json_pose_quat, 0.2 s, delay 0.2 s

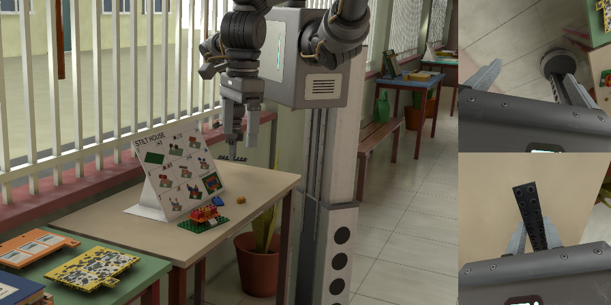R -79 -690 68, 0 -1 -100, -59 -81 1, 30. L 427 468 465, 0 0 -100, 0 -100 0, 110. Base. Camera 894 1481 725, -39 -88 -26, -92 39 4
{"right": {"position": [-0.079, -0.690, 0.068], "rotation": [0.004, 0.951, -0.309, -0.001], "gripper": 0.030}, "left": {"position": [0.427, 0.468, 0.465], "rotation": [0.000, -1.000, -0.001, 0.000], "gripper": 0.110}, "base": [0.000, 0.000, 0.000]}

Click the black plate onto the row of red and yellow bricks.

{"right": {"position": [-0.055, -0.588, 0.080], "rotation": [-0.002, 0.979, -0.205, -0.001], "gripper": 0.000}, "left": {"position": [0.427, 0.468, 0.466]}}
